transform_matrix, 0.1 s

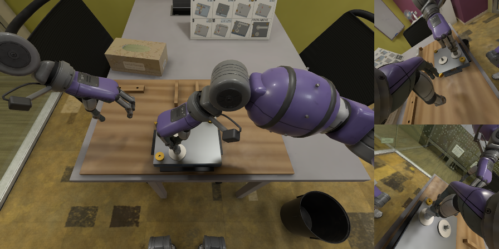R 363 33 842, 0 1 -100, -5 100 1, 0, tips 15 51 120, 24 49 125, 5 39 119, -10 41 57. L 437 200 870, 0 0 -100, -26 97 0, 59, tips 15 -10 125, 24 -84 125, 7 -84 125, -10 -40 66. Base. Head 0 58. Camera 169 0 1246, 53 0 -85, 0 -100 0
right matrix: -0.999 -0.045 0.005 0.363 -0.045 0.999 0.013 0.033 -0.005 0.013 -1.000 0.842; gripper: 0.000; thumb: 0.015 0.051 0.120; index: 0.024 0.049 0.125; middle: 0.005 0.039 0.119; ring: -0.010 0.041 0.057
left matrix: -0.966 -0.260 0.001 0.437 -0.260 0.966 -0.002 0.200 0.000 -0.002 -1.000 0.870; gripper: 0.059; thumb: 0.015 -0.010 0.125; index: 0.024 -0.084 0.125; middle: 0.007 -0.084 0.125; ring: -0.010 -0.040 0.066
base: 0.000 0.000 0.000
head: 0.002 1.011

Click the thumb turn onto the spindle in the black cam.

right matrix: -0.999 -0.045 0.003 0.364 -0.045 0.999 0.000 0.030 -0.003 0.000 -1.000 0.831; thumb: 0.020 0.079 0.102; index: 0.018 0.031 0.115; middle: 0.004 0.030 0.113; ring: -0.010 0.042 0.056
left matrix: -0.965 -0.260 0.000 0.438 -0.260 0.965 -0.002 0.200 0.000 -0.002 -1.000 0.870; thumb: 0.015 -0.009 0.124; ring: -0.010 -0.040 0.067
base: 0.000 0.000 -0.001
